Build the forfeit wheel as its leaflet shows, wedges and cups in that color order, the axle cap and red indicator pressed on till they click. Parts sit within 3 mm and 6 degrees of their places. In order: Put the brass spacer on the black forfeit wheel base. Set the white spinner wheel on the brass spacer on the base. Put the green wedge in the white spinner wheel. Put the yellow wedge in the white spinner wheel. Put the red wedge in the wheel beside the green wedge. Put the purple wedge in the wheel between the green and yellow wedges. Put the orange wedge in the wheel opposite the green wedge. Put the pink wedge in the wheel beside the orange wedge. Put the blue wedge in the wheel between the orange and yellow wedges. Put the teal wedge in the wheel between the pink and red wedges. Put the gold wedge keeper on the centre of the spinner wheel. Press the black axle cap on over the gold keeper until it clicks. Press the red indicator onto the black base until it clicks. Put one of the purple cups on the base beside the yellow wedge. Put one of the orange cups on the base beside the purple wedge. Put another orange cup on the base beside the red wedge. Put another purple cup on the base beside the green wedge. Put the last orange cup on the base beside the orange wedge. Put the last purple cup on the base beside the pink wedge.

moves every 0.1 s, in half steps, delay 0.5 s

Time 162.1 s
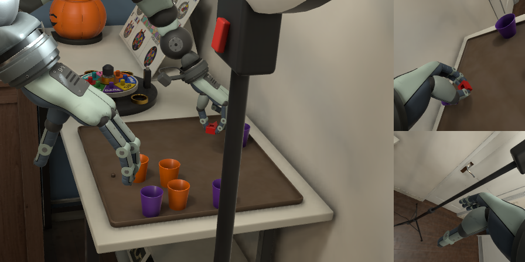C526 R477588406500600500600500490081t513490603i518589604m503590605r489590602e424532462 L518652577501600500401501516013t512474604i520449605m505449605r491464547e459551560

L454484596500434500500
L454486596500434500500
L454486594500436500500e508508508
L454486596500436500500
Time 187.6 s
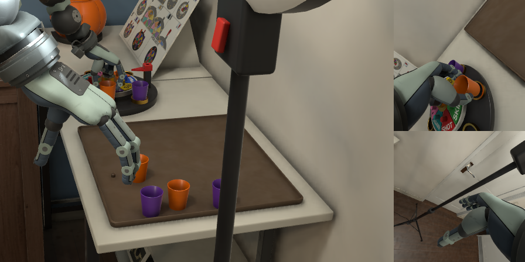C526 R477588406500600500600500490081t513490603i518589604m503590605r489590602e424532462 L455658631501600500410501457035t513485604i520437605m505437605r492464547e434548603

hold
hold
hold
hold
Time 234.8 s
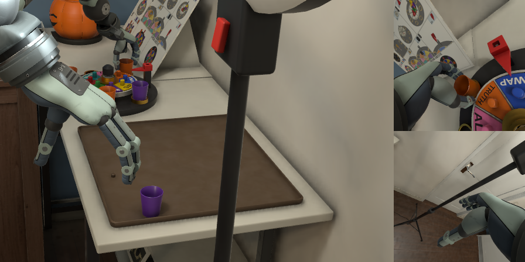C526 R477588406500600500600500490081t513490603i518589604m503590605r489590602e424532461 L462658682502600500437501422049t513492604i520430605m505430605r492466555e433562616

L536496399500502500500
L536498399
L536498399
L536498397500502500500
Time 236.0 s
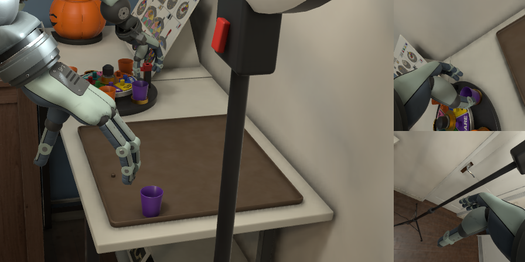C526 R477588406500600500600500490081t513490603i518589604m503590605r489590602e424532462 L482647630502600500435501424053t513493604i520428605m505428605r492466555e448542574

L516500395e483504415
L512500392498502500500e472492443
L510498392498504500500e469486465
L506498394e471486477
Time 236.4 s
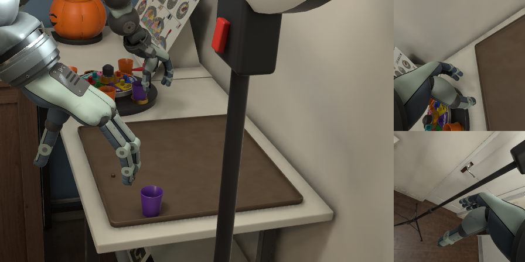C526 R477588406500600500600500490081t513490603i518589604m503590605r489590602e424532462 L489647605502600500434501425053t513493604i520428605m505428605r492466555e450542553

L504498394e477488485
L500500392500502500500e484492491
L498500392e492496494
L496500392e500502496
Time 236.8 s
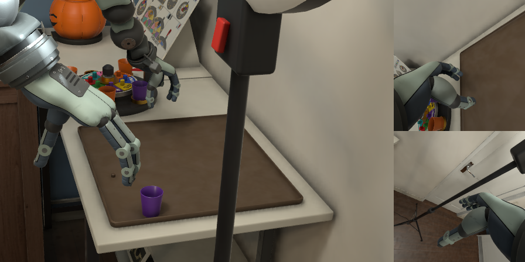C526 R477588406500600501600500490081t513490603i518589604m503590605r489590602e424532462 L492647585502600500433501426053t513493604i520428605m505428605r492466555e445541539

L494498392500502500500e508506498
L494498392e516512497
L494500392e524520493
L494502392500502500500e531528487
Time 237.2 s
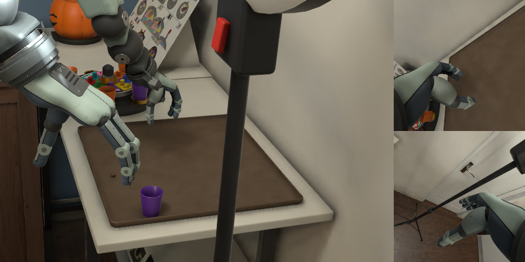C526 R477588406500600500600500490081t513490603i518589604m503590605r489590602e424532462 L492647562501600500432501427053t513493604i520428605m505428605r492466555e441539537

L494504396e535536481
L494522412500502500500e541548474
L495542432e545560472
L498546462e543556484
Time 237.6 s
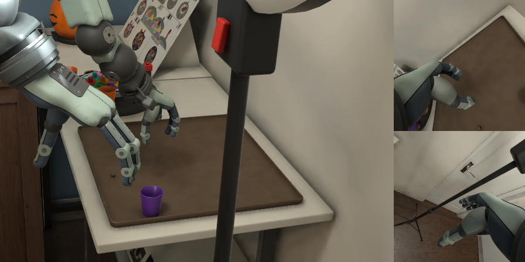C526 R477588406500600500600500490081t513490603i518589604m503590605r489590602e424532462 L491647539502600501432502427053t513493604i520428605m505428605r492466555e443541535

L498536488e534542497
L498520500e522522503
hold
hold
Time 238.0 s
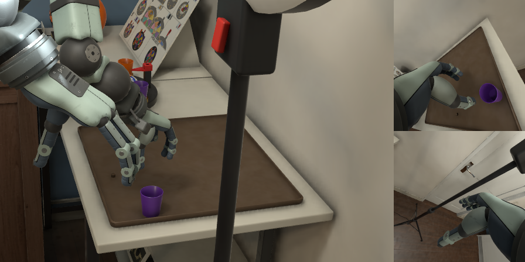C526 R477588406500600501600500490081t513490603i518589604m503590605r489590602e424532462 L490651517501600501431502428053t513493604i520428605m505428605r492466555e452551530

hold
hold
hold
L500500506
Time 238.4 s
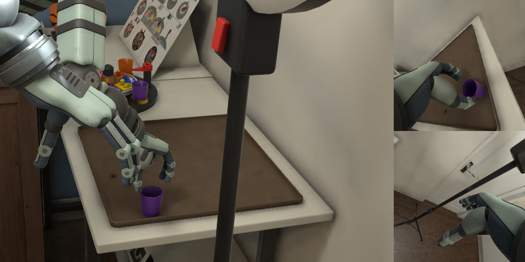C526 R477588406500600501600500491081t513490603i518589604m503590605r489590602e424531462 L490657515501600501431501428053t513493604i520428605m505428605r492466555e456557530

hold
L498500506
hold
hold
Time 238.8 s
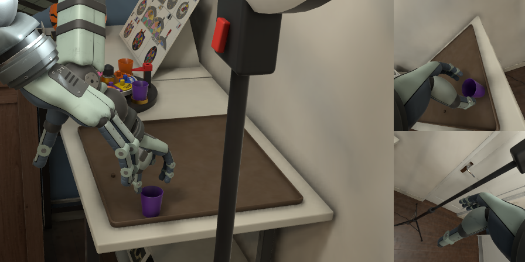C526 R477588406500600501600500490081t513490603i518589604m503590605r489590602e424531462 L490656514501600501431501428053t513493604i520428605m505428605r492466555e456557529

hold
L498506500
L498514500498502500500
L498522500
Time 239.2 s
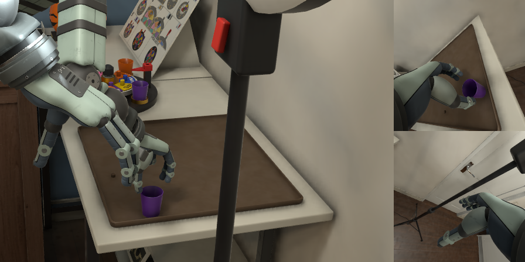C526 R477588406500600501600500490081t513490603i518589604m503590605r489590602e424531462 L490657515501600501431501428053t513493604i520428605m505428605r492466555e456557530

L498524502498500502500t500498500i499502500m500502500
L498522502t500495500i499506500m500505500
L498518502
Lt500495500i500505500m500505500
Lt500496500i500505500m500505500
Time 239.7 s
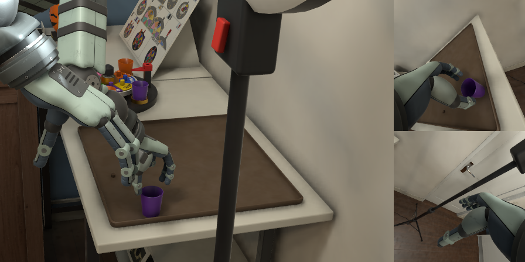C526 R477588406500600501600500490081t513490603i518589604m503590605r489590602e424531462 L490659515501600500430501429053t513493604i520428605m505428605r492466555e457558529

Lt500496500i500505500m500505500
Lt500496500i500505500m500505500
L498500502t500501500i500504500m500505500
Lt500497500i500501500m500501500
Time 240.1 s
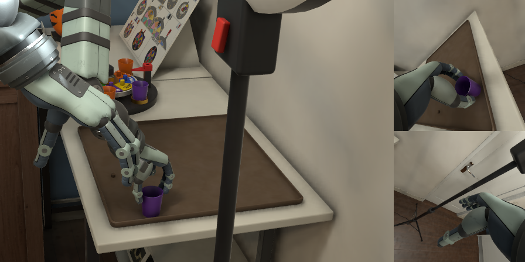C526 R477588406500600501600500490081t513490603i518589604m503590605r489590602e424531462 L490663515500600499430500428044t513489604i519433605m505433605r492466555e459561528

Lt500492499i500502500m500502499r500500498
Lt501487499m500502499
Li500503500r500500497
Lt501489498i500506499m500506499
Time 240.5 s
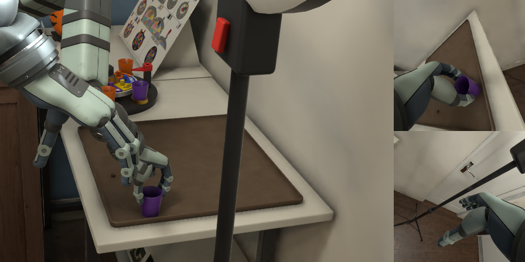C526 R477588406500600501600500490081t513490603i518589604m503590605r489590602e424531462 L490663515500600499430500428038t513487605i520437605m505437605r492466555e459561528

L498496502i499507499r500500498
L500484502m500507498r500500498
L500470506i499506499r500500498
L497450524500498498500
L496438546500494500500m500505499r500500498
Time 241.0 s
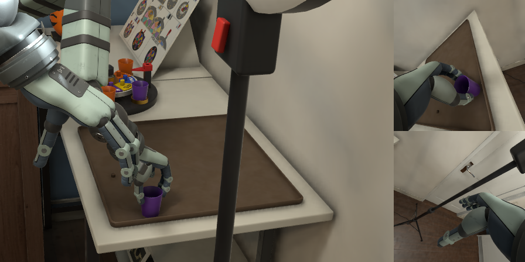C526 R477588406500600501600500490081t513490603i518589604m503590605r489590602e424531462 L490663515500600499430500428036t513485605i520437606m505436605r492466552e459561528

L497452576500490500500
L498474600500486500500
L498486610500486500500r500499498
L498490612500486500500
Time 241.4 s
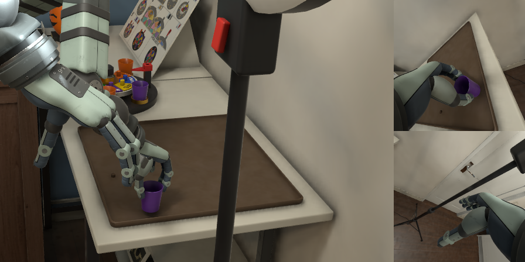C526 R477588406500600501600500490081t513490603i518589604m503590605r489590602e424531462 L490657517501600500431500428036t513486604i520438605m505438605r492466550e457556531

L496490610500486500500
L496490610500486500500e495492586
L496490610500486500500r499499500e490496590
L496490612502484500500e485496587
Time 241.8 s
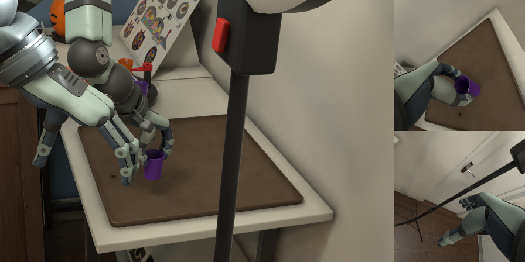C526 R477588406500600501600500490081t513490603i518589604m503590605r489590602e424531462 L490650535501600500437500422036t513486604i520438605m505437605r492466548e456549546

L494488610502484500500e479496583
L490488610500484500500
L486490608500486500500
L482490605502486500500
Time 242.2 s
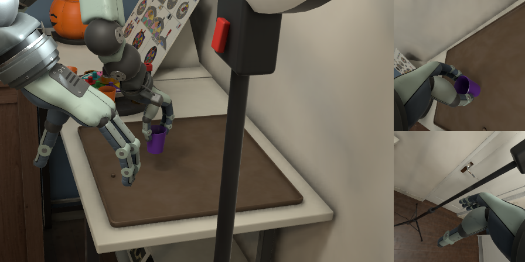C526 R477588406500600501600500490081t513490603i518589604m503590605r489590602e424532462 L490648559501600499446500416036t513486604i520438605m505437605r492465547e455546565

L476490605502484500500
L472490605500484500500
L466488603500484498500
L462488601502484498500e439514570
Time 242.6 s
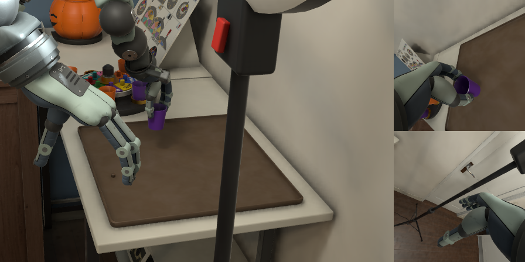C526 R477588406500600501600500490081t513490603i518589604m503590605r489590602e424532462 L489646582501600499455500410036t513486604i520438605m505437605r491464547e448546583

L458488598502484500500
L454490594500484500500
L457494582500486500500e451488514
L457494568502488500500e482454461
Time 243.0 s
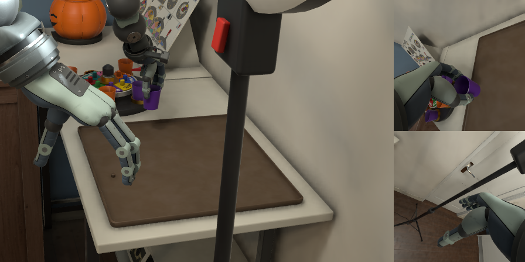C526 R477588406500600501600500490081t513490603i518589604m503590605r489590602e424532462 L483644605501600499466500406036t513486604i520438605m505437605r491464547e437546599

L459488564502488500500e498444438
L451486572502486500500e498456446
L445488584500486500500e497474464
L438490592500484500500e503484476
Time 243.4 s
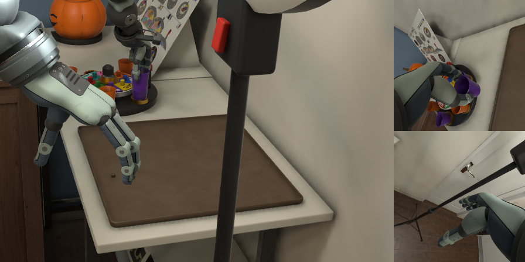C526 R477587407500600500600500490081t513490603i518589604m503590605r489590602e424532461 L474643625501600499477499403036t513486604i520438605m505437605r491464547e424548609

L436492594500484500500e511494484
L438490592500484500500e520500489
L440488590502484500500e528508495
L440488590502484500500e534516503
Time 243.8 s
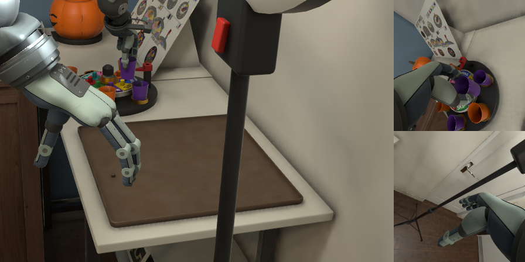C526 R477588406500600501600500490081t513490603i518589604m503590605r489590602e424532461 L463640643501600500488500401036t513486604i520438605m505437605r491464547e422539599

L440496588502484500500e537526513
L443514584500484500500e543542528
L449538572500486498500e532552543
L466566545
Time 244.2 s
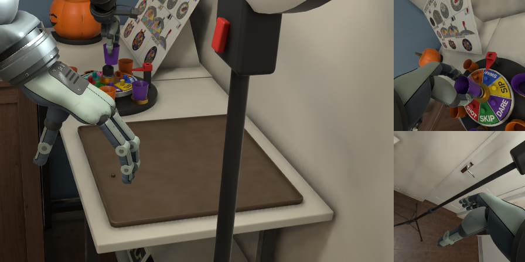C526 R477588406500600500600500490081t513490603i518589604m503590605r489590602e424532462 L451638663501600500499500400036t513486604i520438605m505437605r491464547e426538596

L481578517502496500500
L492564502
L496538498
L498516498
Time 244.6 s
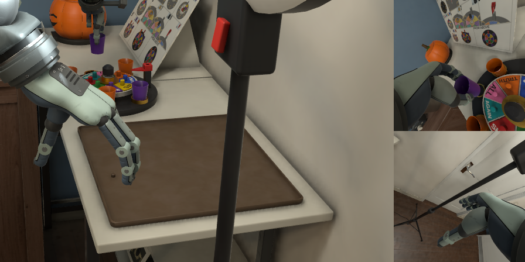C526 R477588406500600500600500490081t513490603i518589604m503590605r489590602e424532462 L441642678501600500509500400036t513486604i520438605m505437605r491464547e433547602

hold
hold
hold
hold
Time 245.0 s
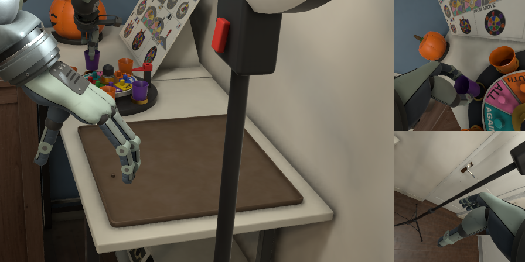C526 R477588406500600500600500490081t513490603i518589604m503590605r489590602e424532461 L439656681501600500511500401036t513486604i520438605m505437605r491464547e435555609

hold
L498496496
L498496494
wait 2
L498498498
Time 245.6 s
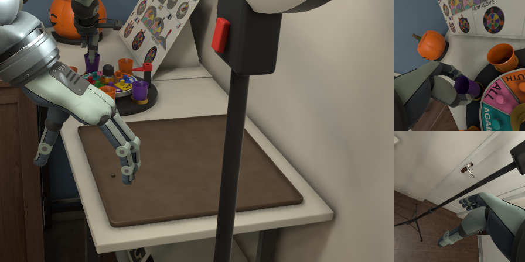C526 R477588406500600500600500490081t513490603i518589604m503590605r489590602e424532461 L439656681501600500511500401036t513486604i520438605m505437605r491464547e435556610

hold
L498500498
L498504500
L498510500500502498500
L498512500
L496514500500500500500
L496514498
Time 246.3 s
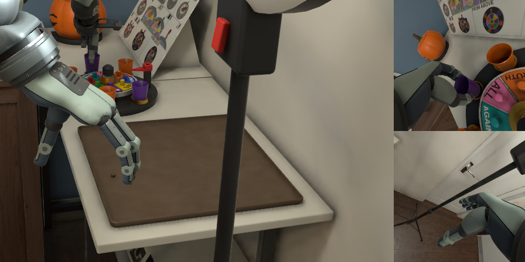C526 R477588406500600500600500490081t513490603i518589604m503590605r489590602e424532461 L439656680501600500511500401036t513486604i520438605m505437605r491464547e435555610

L498508498
hold
L498502498
hold
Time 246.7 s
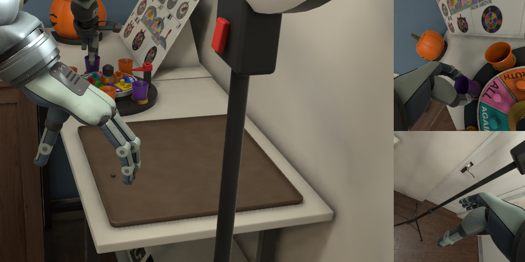C526 R477588406500600500600500490081t513490603i518589604m503590605r489590602e424532461 L439659681502600500510500400036t513486604i520438605m505437605r491464547e435557611

hold
Lt500495500i500503500m500503500
Lt500500501i500501500m500501500
Lt500501500i500499500m500499500
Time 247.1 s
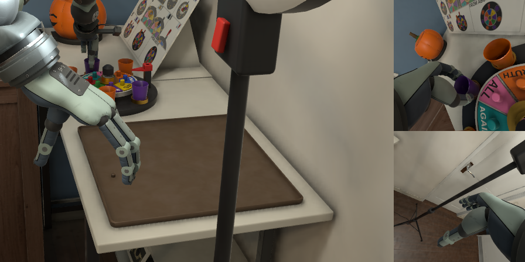C526 R477588406500600500600500490081t513490603i518589604m503590605r489590602e424532461 L439660681502600501510500401035t513486604i520438605m505438605r491464547e435558612

hold
Lt500500499i500498500m500498500
Lt500501500i500498500m500498500
Lt500505500i500495500m500495500
Li500493500m500494500r500501504
Lt500503500r501502505
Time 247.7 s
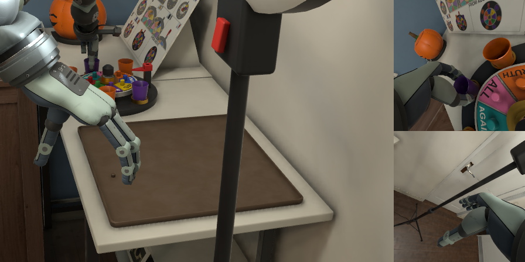C526 R477588406500600500600500490081t513490603i518589604m503590605r489590602e424532462 L439661681502600500510500401038t513488605i520437605m505437605r491464547e435558612

Lr501502506
Lr500501504
Lr500500503
L498490498r500500502
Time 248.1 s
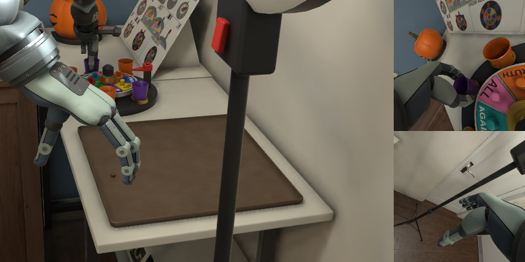C526 R477588406500600500600500490081t513490603i518589604m503590605r489590602e424532461 L439661681502600500510500401046t513491604i520433605m505432605r491464548e435558612

L498478498
L498456498
L498432498
L496412494
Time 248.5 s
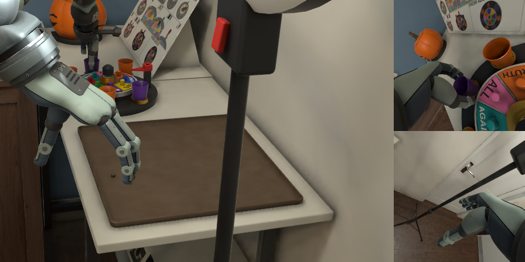C526 R477588406500600500600500490081t513490603i518589604m503590605r489590602e424532461 L439661681502600500510500401050t513492604i520430605m505430605r491466554e435558612

L493402486e498446446
L487404467e505446432
L482414447e513450418
L479426433e513456414
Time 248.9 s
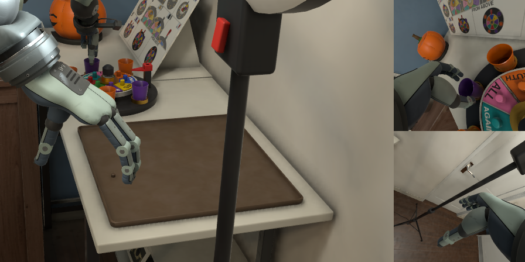C526 R477588406500600500600500490081t513490603i518589604m503590605r489590602e424532461 L439652681502600501510500401050t513492604i520430605m505430605r492466555e435553608

L479434431e501460416
L482446443
L486464461
L491480478e507492472
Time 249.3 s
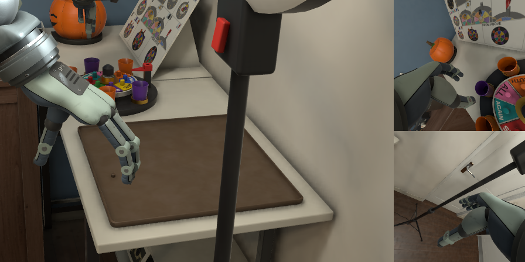C526 R477588406500600500600500490081t513490603i518589604m503590605r489590602e424532461 L436631672502600501510501401050t513492604i520430605m505430605r492466555e435541594

L494492492
hold
hold
hold
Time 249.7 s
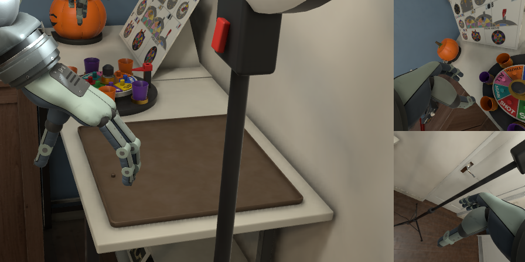C526 R477588406500600500600500490081t513490603i518589604m503590605r489590602e424532462 L433622662502600501510501401050t513492604i520430605m505430605r492466555e434534579

hold
hold
hold
hold
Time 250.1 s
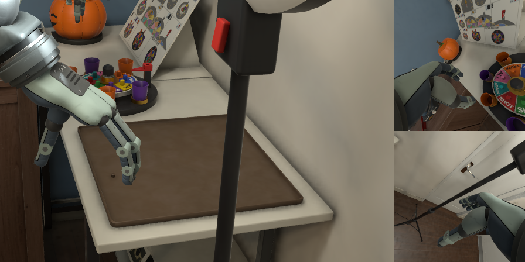C526 R477588406500600500600500490081t513490603i518589604m503590605r489590602e424532462 L433621661501600500510500401050t513492604i520430605m505430605r492466555e435534578

hold
hold
hold
hold
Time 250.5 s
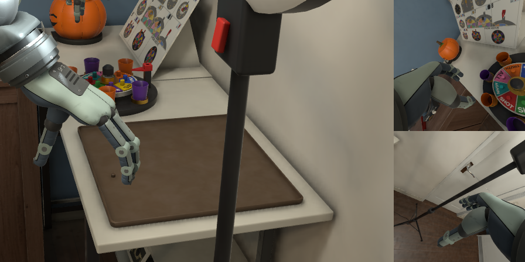C526 R477588406500600500600500490081t513490603i518589604m503590605r489590602e424532462 L433621661502600500510500401050t513492604i520430605m505430605r492466555e435534578

hold
hold
L496498500
hold
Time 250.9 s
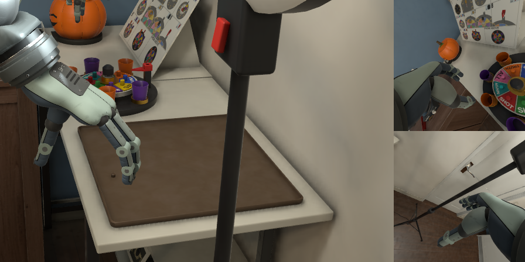C526 R477588406500600500600500490081t513490603i518589604m503590605r489590602e424532462 L433621661501600500510500401050t513492604i520430605m505430605r492466555e435534578

hold
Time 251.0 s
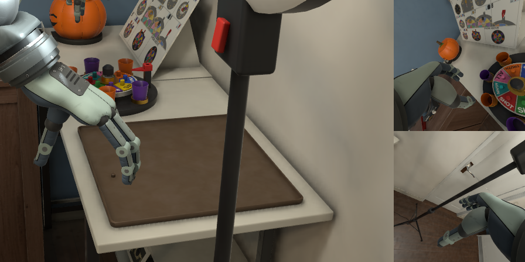C526 R477588406500600500600500490081t513490603i518589604m503590605r489590602e424532462 L433621661501600500510500401050t513492604i520430605m505430605r492466555e435534578

hold
hold
hold
hold
hold
hold
hold
hold
hold
hold
hold
hold
hold
hold
hold
hold
L498500498
done
